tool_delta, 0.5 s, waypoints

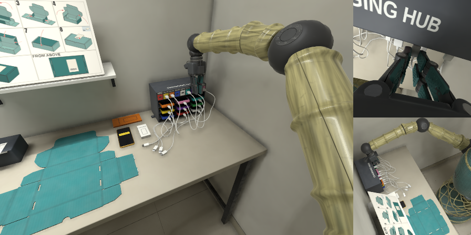R 111 352 783, 8 98 -17, 91 0 41, 15. Base. Camera 531, 0 56 83, 100 0 0

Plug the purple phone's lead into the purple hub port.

R507499497500500500485 B500500500
